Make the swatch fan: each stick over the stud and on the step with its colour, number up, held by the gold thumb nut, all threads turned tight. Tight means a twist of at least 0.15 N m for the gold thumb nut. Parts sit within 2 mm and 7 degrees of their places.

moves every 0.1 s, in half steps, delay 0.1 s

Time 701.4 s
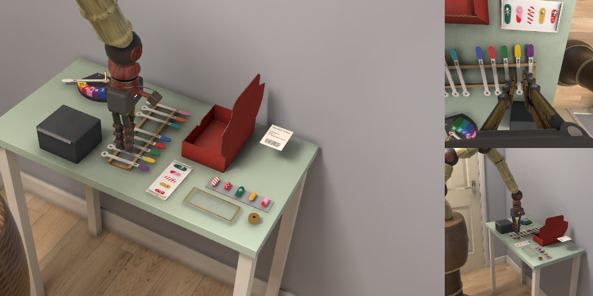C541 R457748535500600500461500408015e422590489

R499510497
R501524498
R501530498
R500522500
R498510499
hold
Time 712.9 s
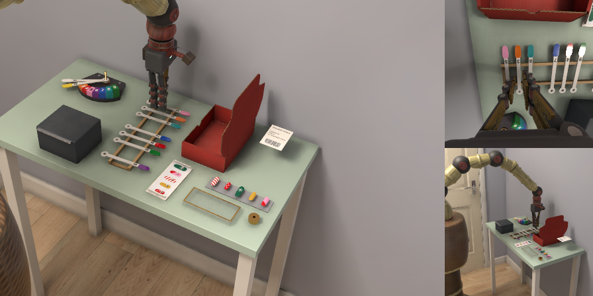C541 R475748578500600500462500408015e429612508

hold
hold
R499512497
R501526498
R499532497
R501522498
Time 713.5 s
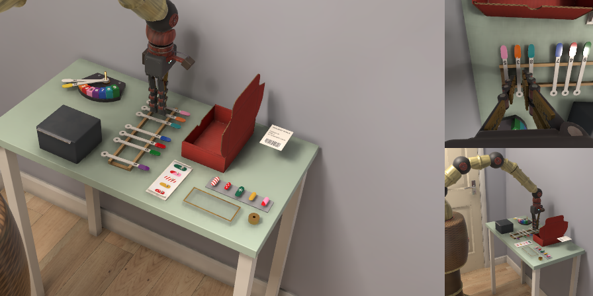C541 R475752578500600500461500408015e430615509

R499510497
hold
hold
hold
R499496497500500500484
hold
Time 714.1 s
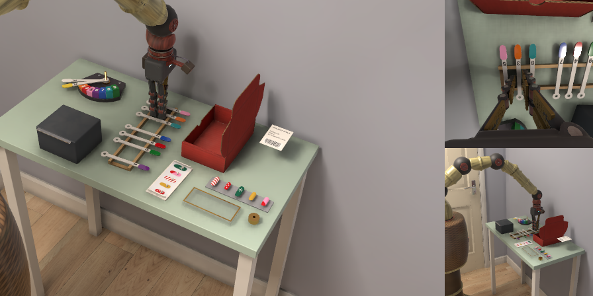C541 R475754578500600500461500408015e430617510

hold
hold
hold
hold
hold
hold
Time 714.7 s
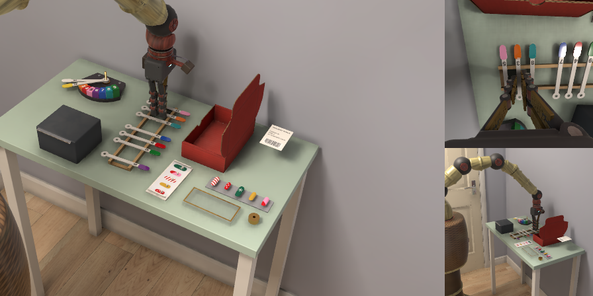C541 R475754578500600500461500408009e430617510

hold
hold
R499480497
R496460499500502500500
R481434507500516500500
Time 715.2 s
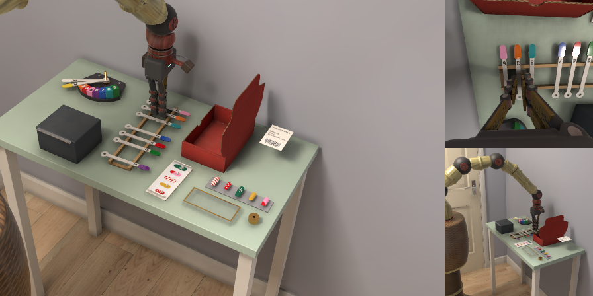C541 R475752579500600500461500408008e430616510

R462424514500534500500
R446428524500560500500
R434440528499580502500
R429456532501592503500
R428462537502594501500
